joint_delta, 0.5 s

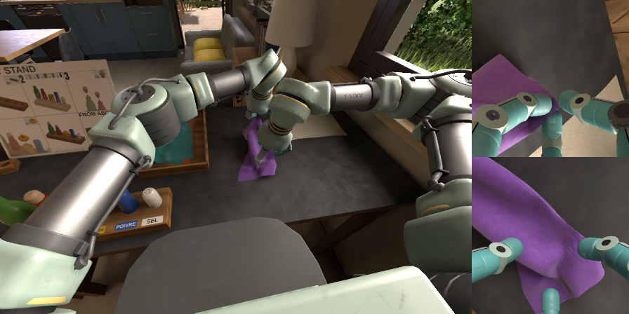R joints 98 44 -95 128 -136 103 39, 467 -180 72, 33 0 -94, -92 -24 -32, 56, tips 0 -36 147, 31 18 147, -31 18 147. L joints 94 -15 -89 56 -141 90 49, 632 -187 106, 52 -12 -85, 85 6 52, 7, tips 0 17 147, 8 -3 146, -8 -3 146. Torso joints 245. Base. Head -10 48. Camera 104 -16 478, 65 -11 -75, -17 -98 0

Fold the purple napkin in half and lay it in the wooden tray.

R485458514485522503517501t500500500i500500500m500500500 L500500500500500500500493t500500499i497501498m504500498 B500500500 E500500
